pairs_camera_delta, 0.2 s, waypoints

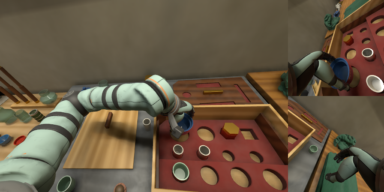R 516 99 225, 14 72 68, 41 -67 62, 46, tips 13 10 104, 18 69 105, 3 69 105. L 128 89 409, 12 73 68, -81 46 -35, 73, tips 12 4 105, 18 -83 105, 3 -82 105. Base. Head 25 28. Camera 465, -13 -72 -69

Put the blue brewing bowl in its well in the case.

R: position x=+0 y=+0 z=+0 rotation rx=-0.1 ry=-0.1 rz=+0.0 thumb thumb_x=+0 thumb_y=+0 thumb_z=+0 index index_x=+0 index_y=+0 index_z=+0 middle middle_x=+0 middle_y=+0 middle_z=+0 | L: position x=+3 y=+17 z=+16 rotation rx=+0.1 ry=+0.1 rz=-0.1 grip=-14 thumb thumb_x=+0 thumb_y=-15 thumb_z=+1 index index_x=+0 index_y=+8 index_z=+2 middle middle_x=+0 middle_y=+6 middle_z=+0 | base forward=+0 left=+0 turn_left=+0.0
